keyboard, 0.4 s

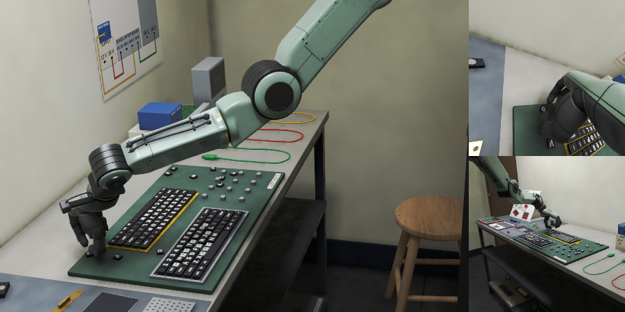R -359 758 1332, 0 100 0, -57 0 82, 11, tips 22 35 128, 23 78 130, 8 52 89, -13 48 79. Camera 782, -3 39 92, 100 7 0

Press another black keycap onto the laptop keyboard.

> a2 f10 s1 q1 x7 thumb 0 5 0 index 0 -5 -1
